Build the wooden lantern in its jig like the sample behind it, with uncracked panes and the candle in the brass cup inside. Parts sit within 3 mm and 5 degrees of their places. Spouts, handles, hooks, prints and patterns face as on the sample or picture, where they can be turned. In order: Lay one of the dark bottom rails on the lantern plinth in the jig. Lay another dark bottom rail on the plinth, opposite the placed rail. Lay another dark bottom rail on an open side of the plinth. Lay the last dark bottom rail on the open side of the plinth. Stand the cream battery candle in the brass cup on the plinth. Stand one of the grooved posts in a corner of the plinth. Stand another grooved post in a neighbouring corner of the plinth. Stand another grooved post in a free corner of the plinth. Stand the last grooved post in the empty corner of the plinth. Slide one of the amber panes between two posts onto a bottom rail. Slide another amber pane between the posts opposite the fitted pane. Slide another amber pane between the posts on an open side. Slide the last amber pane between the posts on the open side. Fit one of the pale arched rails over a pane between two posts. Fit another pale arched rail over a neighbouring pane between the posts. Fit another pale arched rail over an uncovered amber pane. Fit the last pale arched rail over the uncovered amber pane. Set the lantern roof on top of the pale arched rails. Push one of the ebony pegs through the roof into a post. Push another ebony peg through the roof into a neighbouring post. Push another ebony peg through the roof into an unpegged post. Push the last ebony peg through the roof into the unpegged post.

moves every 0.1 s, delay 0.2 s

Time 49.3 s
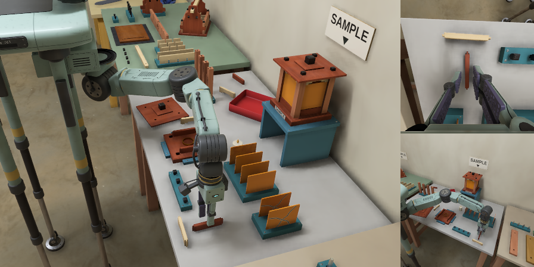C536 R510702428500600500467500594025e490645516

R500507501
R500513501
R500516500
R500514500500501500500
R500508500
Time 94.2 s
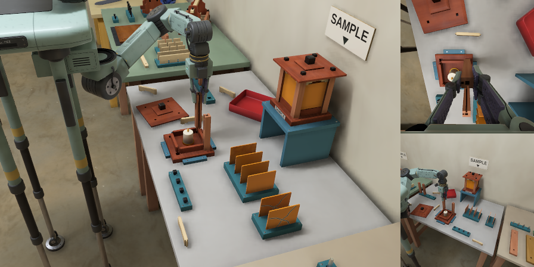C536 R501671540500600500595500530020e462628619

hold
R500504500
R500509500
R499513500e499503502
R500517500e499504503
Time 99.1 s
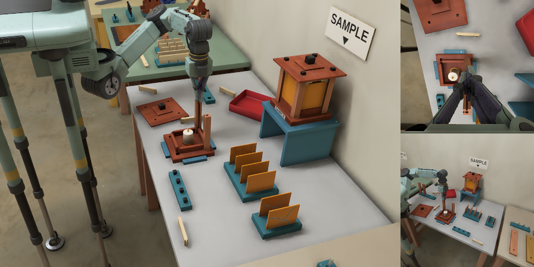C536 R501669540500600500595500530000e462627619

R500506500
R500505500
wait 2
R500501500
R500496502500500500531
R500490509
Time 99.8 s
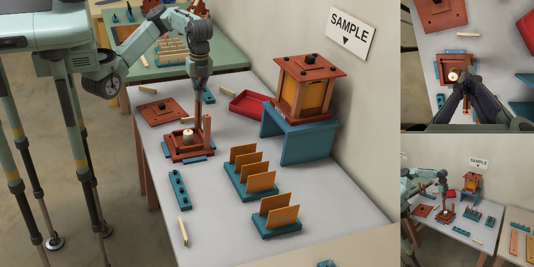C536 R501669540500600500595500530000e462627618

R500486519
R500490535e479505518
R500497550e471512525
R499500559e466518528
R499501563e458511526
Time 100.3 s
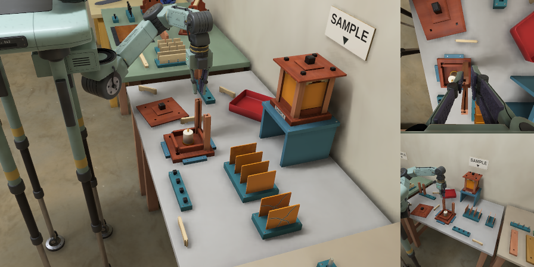C536 R501664551500600500595500530024e453629626

R499500566e453503522
R499500565e453497516
R499500565e457497511
R500500565e464501508
R500500565e466496504
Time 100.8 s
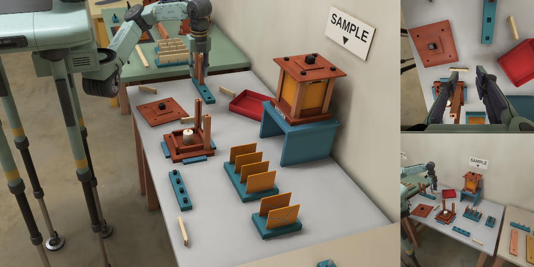C536 R500664586500600499595501530037e429632637

R500500565e472497503
R499500565e480504504
R500501564e483501502
R500501566501499499500e485495499
R500501564e492499500
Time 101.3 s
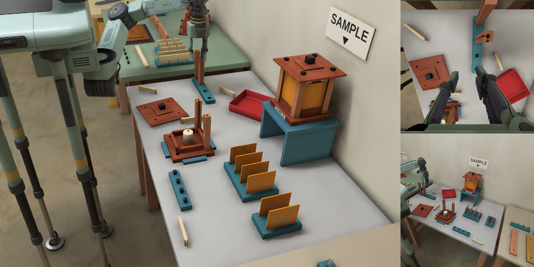C536 R499664621499600499595501530037e415633639

R500503554e498503501
R500505542e502505502
R501503524e502503501
R501502510
R502501503
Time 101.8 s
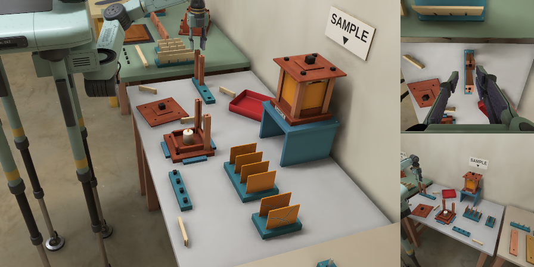C536 R498666649500600499595500531037e413634639

hold
hold
R500500499
R500501499
R500506500
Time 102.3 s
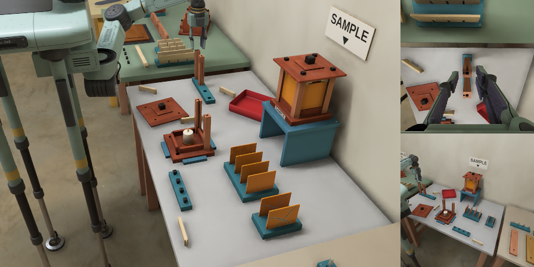C536 R499666651500600500595500531037e414634639

R500513500
R501518499
R501520499
R500517500e497506502
R499513500e497503501
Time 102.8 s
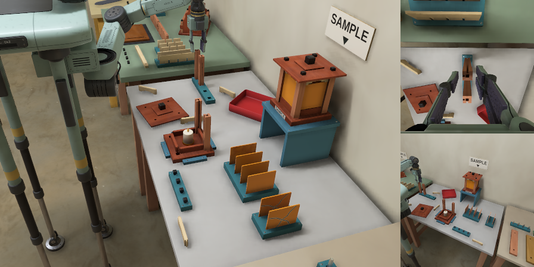C536 R499672651500600500595500531037e413638641

R500506500
R500502500
hold
R500500500500501500476
hold
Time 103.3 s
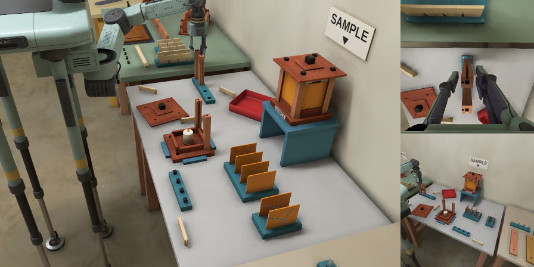C536 R499677651500600500595500531037e412639641

R500500500500500500500
hold
hold
hold
hold
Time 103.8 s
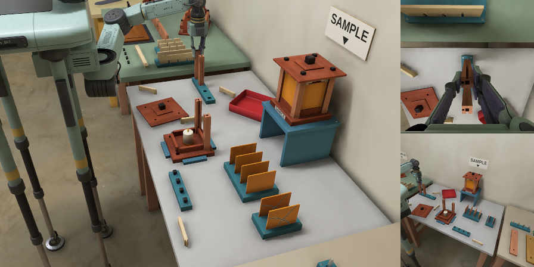C536 R499677651500600500595500530021e412639641

hold
hold
hold
R500492500500500500490
R500483500
R499472499
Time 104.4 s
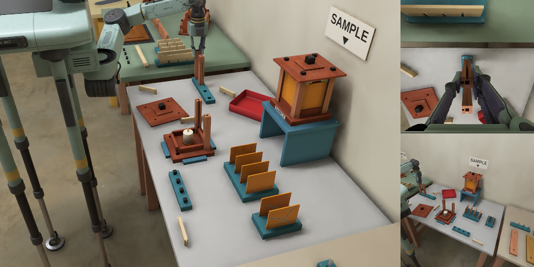C536 R499676651500600500595500530021e412639641

R498467496500501500500e503482494
R492473485500505500500e496484495
R486484473500509500500e488491497
R480494459500513500500e481498499
R476498448500517501500e479502500
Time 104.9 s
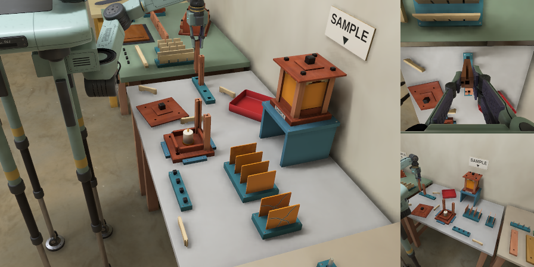C536 R497663646501600500597499525021e410632639

R475500444499518501500e482502500
R476501443499518501500e487502500
R478501441499519501500e494502500
R481500440499519501500e501500500
R484500440499519501500e507497500
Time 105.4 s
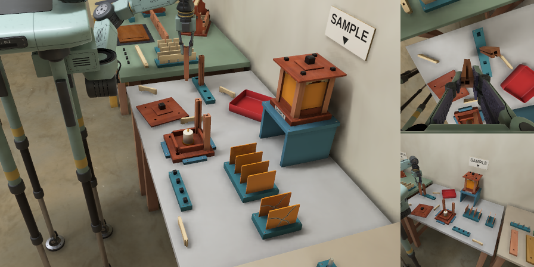C536 R484662618501600502600499494021e402632638

R486501439499519501500e513495500
R488501440498519501500e520493498
R490500440498519500500e526492497
R492500439499519500500e533487494
R495500439499519500500e538483490
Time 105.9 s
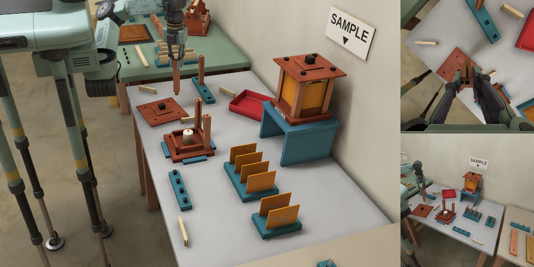C536 R477662586500600501592500460021e410629637

R497500439499518501500
R499500439499518501500e559492484
R502500438499519500500e570499479
R504500438499519500500e572500471
R506500438499519500500e570499462
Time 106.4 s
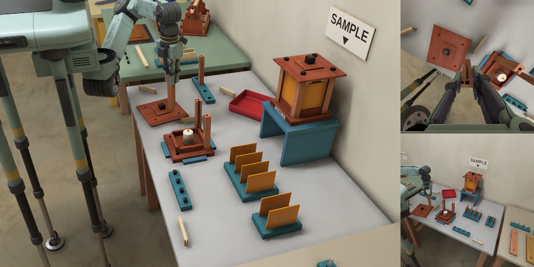C536 R475662553500600501572501431021e439622629

R508500438499518500500e567502455
R510501437498518500500e567510448
R511502438499518500500e559510445
R511504448499515500500e540503452
R509504460499512499500e524500464
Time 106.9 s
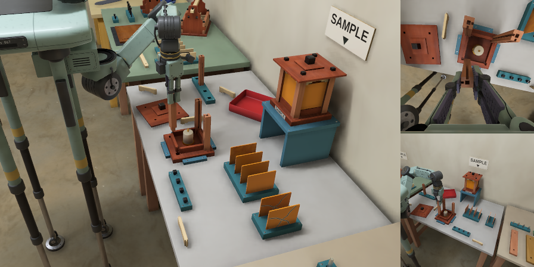C536 R479662520500600501544501410021e474623604

R506503475498507499500e513501479
R504502489499503500500e505501491
R502501497
hold
hold
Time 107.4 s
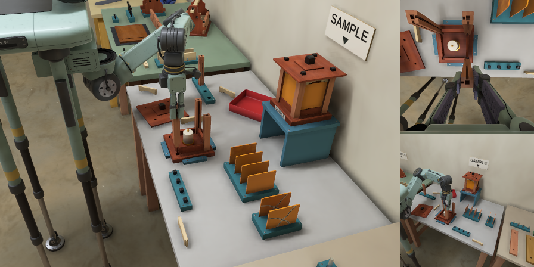C536 R483664505500600501530501405021e481623593

R500504499499500500500
R500508499
R500509500499500499500
R500507501
R501505502
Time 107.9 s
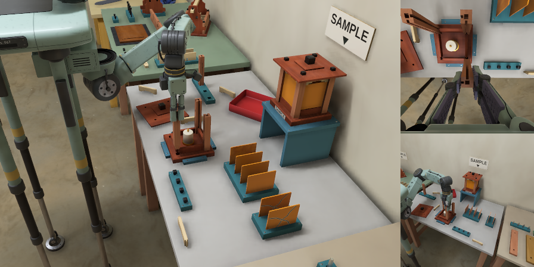C536 R483667505500600499530499405021e482625594

R502505502
R502506502
R501507501
R500507500
R500506500
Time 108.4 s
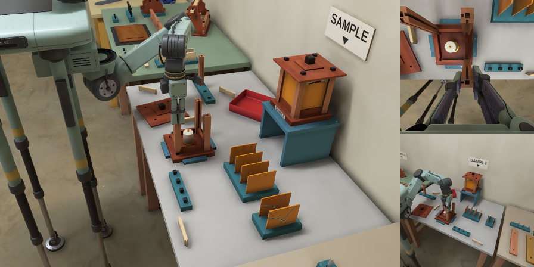C536 R483670506500600499530499405021e482627595

R500504500
hold
hold
R501501500
R501499500
R501497501
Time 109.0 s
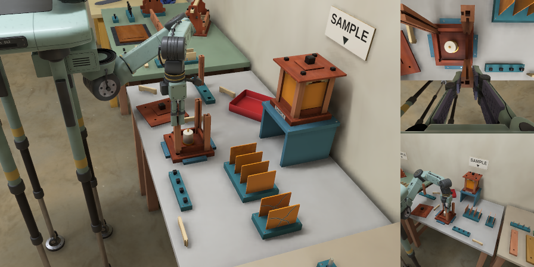C536 R483671506501600499530499405021e482627595

R501497501501500500500e498495500
R501500501501500500500
R501503500
R500504500
R500503500
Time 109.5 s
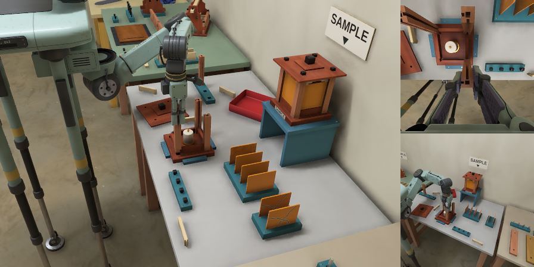C536 R483671506500600500530500405021e482627595

R500504500
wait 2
R501502500
R501500500
R501498501
R500497501
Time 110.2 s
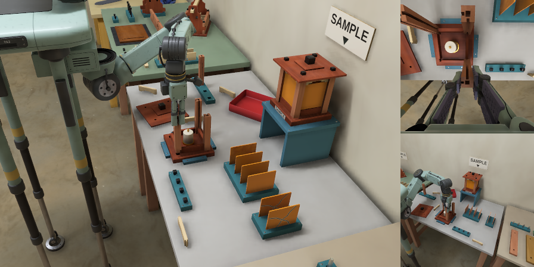C536 R483671506500600500530500405021e482627595

R500499501
R500502500
R501504500
R500504500
hold
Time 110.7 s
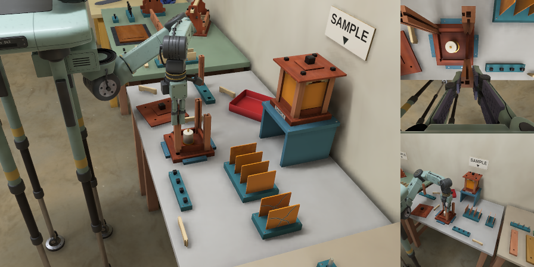C536 R483671506500600500530500405021e482627595

R501504500
hold
hold
R500502500
R500500500
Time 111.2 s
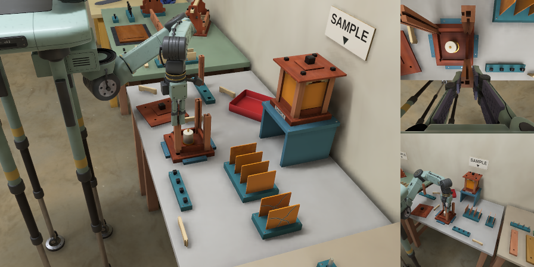C536 R483671506500600500530500405021e482627595

R501498501
R501497501500499500500
R500499501
R500503500
R500504500e499498501
R500504500e499498501
hold
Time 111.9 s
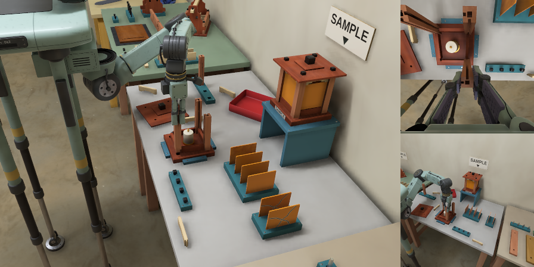C536 R483671506500600500531500405021e482627595

hold
hold
R501502500
R501501500
R501501499
R501501498
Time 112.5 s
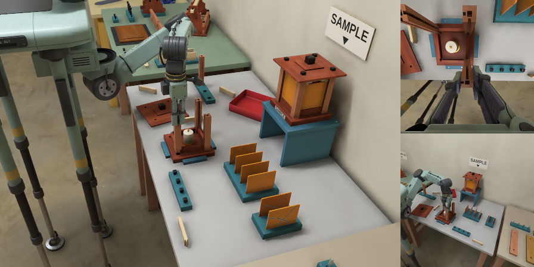C536 R483671506500600500531500405021e482627595

R501501497
R501500497
hold
R499499499
hold
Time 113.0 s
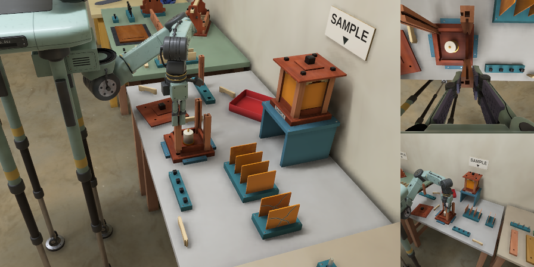C536 R484671505500600500531500405021e482626594

hold
R500499500
hold
hold
hold
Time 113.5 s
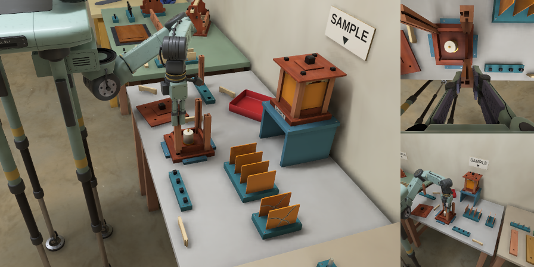C536 R483670505500600500531500405021e482626594

hold
R499500501
hold
R499500502
R500501502
hold
R501502500
R500503500
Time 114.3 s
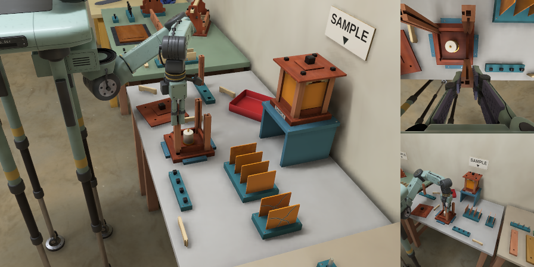C536 R483670506500600500531500405021e482627595

R500503500
R500502500
hold
hold
hold
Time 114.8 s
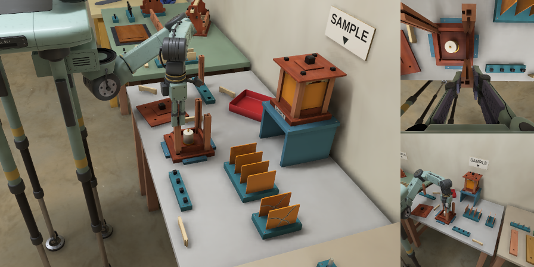C536 R483672506500600500531500405021e482627595

R501501500
R501503499
R501506499500501500500
R500509500
R500513500e500503502
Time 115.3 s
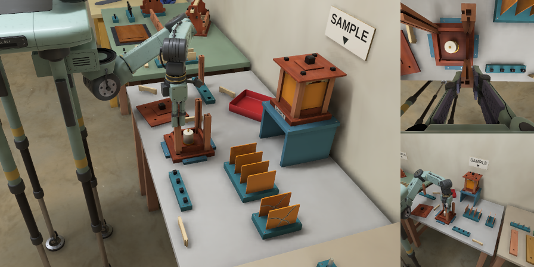C536 R483672506500600500531500405021e483628595

R500519500
R500521501
R500522501
R501520501
hold
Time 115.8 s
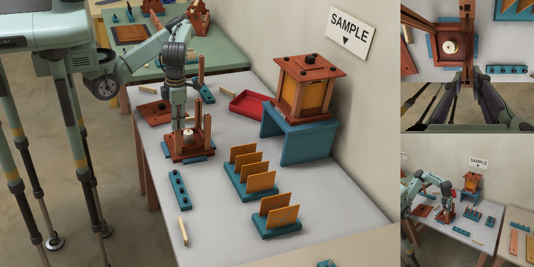C536 R483676506501600499530499405021e483629595

R500512501
R500508501
hold
hold
R500505500
R500502500500500501512
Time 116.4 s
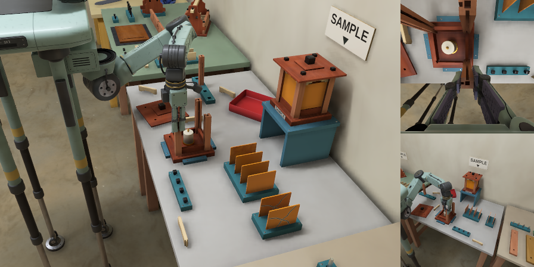C536 R483677506501600499530499405021e483630596

hold
hold
hold
R500499500
hold
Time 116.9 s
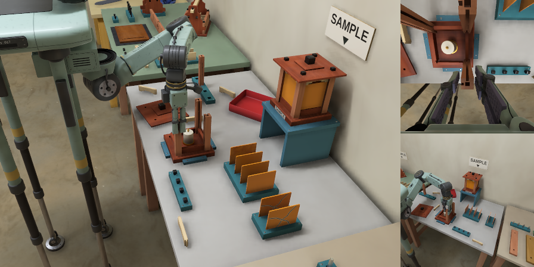C536 R483677506500600499530499405033e483630596

hold
hold
R500492500
R500483501500500500504e496491499
R500472502500499500500e493486499
R501468506501498500500e492486501
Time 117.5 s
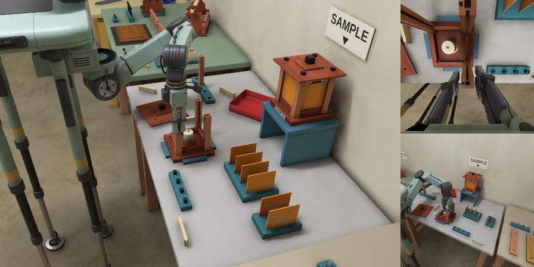C536 R483675506500600499530499405033e483628595

R504475519500493500500e488493513
R506488534500488500500e482501529
R508496549500483500500e473506542
R510499558500480500500e465509548
R510500564501478501500e460512548
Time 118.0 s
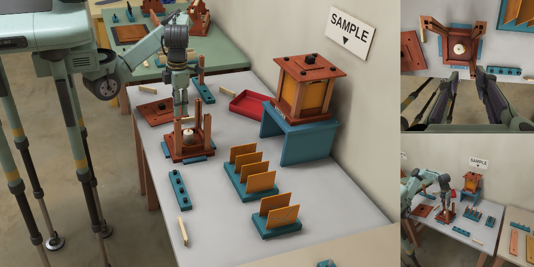C536 R485663517500600499542499409037e474626606

R510501565501477501500e458513543
R511501565501477500500e456513539
R511500564501478500500e449504534
R511500565501478500500e445497527
R511500565501477500500e451500521
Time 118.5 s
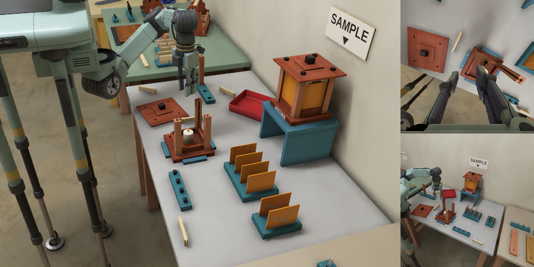C536 R490663550500600499575499434037e450632629

R511500565501477500500e458505517
R511501565501477500500e458498511
R511501564501478500500e460490505
R511500565501478500500e468493503
R511500563501478500500e479499503
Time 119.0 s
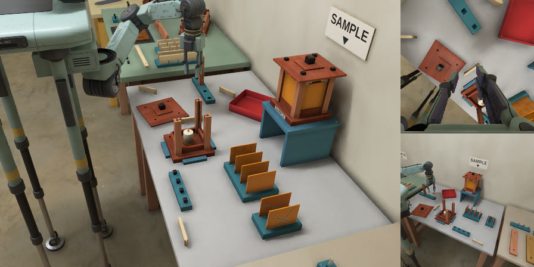C536 R496663586500600499596500471037e425631637

R511502564501478500500e485503503
R511504565501477500500e488504503
R511505562501478499500e494503502
R510505553501481499500e498502501
R508505540501486500500e501501500
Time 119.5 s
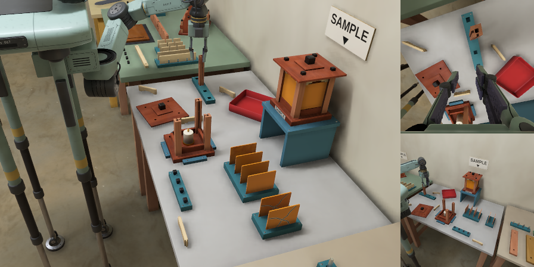C536 R501664620500600499599500513037e417632638

R505504526502491500500
R503503511
R502502503501499499500
hold
hold
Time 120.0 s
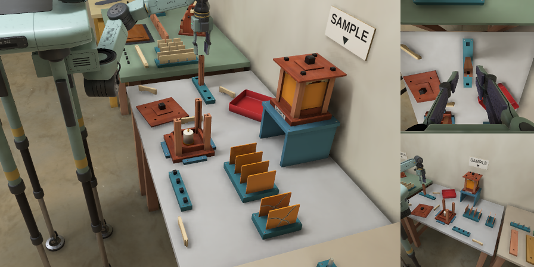C536 R503666636500600500595500530037e417633639

hold
R500505499
R500512499500501500500
R501518500
R501520500
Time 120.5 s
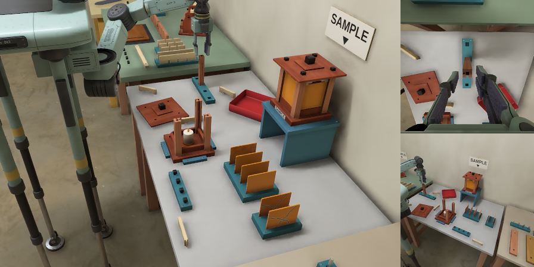C536 R503669635501600500595499530037e417634639

R500518500
R500512500e498503501
R500506500
hold
hold
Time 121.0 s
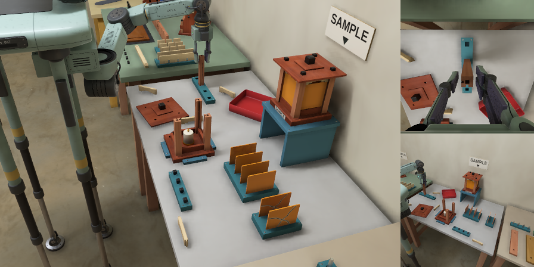C536 R504676636500600500595499530037e416638640

R500500500500500500476
hold
hold
hold
hold
hold
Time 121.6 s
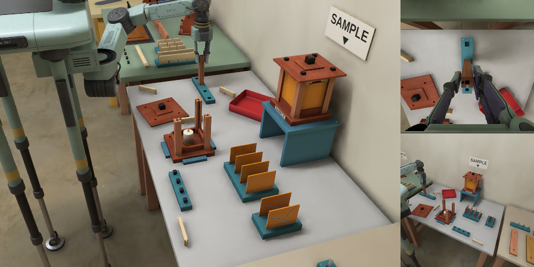C536 R504676636501600500595499530021e416638640

hold
hold
hold
R500500500500500500490
hold
